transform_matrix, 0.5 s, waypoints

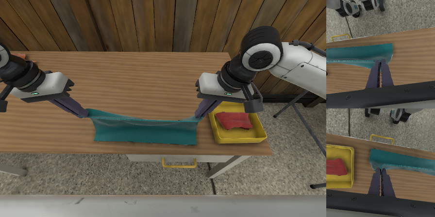R 404 -125 953, 9 20 -98, -2 98 20, 5. L 405 277 953, 9 -20 -97, 2 98 -20, 6. Base. Head 0 55. Camera 143 0 1351, 58 0 -81, 0 -100 0
right matrix: -0.995 -0.022 0.093 0.404 -0.003 0.980 0.201 -0.125 -0.096 0.200 -0.975 0.953; gripper: 0.005
left matrix: -0.996 0.016 0.091 0.405 -0.003 0.979 -0.203 0.277 -0.093 -0.203 -0.975 0.953; gripper: 0.006
base: 0.000 0.000 0.000
head: 0.001 0.952

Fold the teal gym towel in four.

right matrix: -0.995 -0.021 0.098 0.456 -0.001 0.980 0.200 -0.124 -0.100 0.199 -0.975 0.934; gripper: 0.004
left matrix: -0.995 0.016 0.096 0.456 -0.004 0.979 -0.203 0.277 -0.097 -0.202 -0.974 0.934; gripper: 0.004
